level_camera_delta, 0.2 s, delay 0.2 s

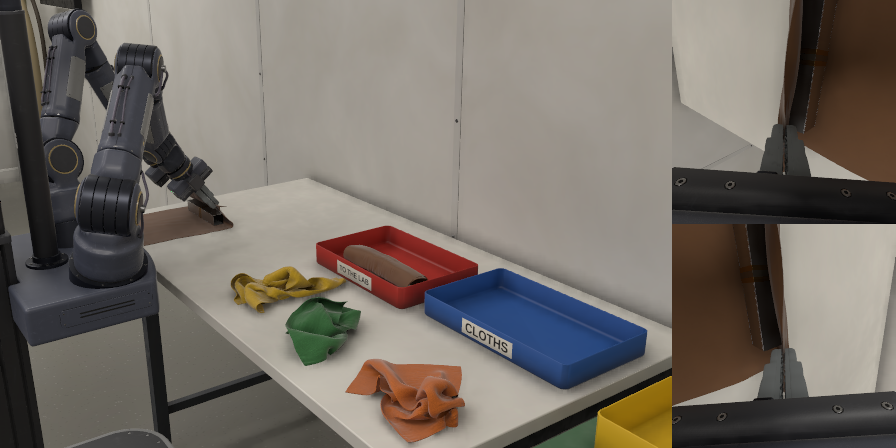R -342 637 2028, 51 79 34, 65 -61 44, 2. L -431 638 2164, 50 79 34, -66 61 -44, 2. Base. Camera 1504, -1 33 94, 100 2 0

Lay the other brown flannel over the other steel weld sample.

R485515490508500489499 L485515491508500488499 B500500500
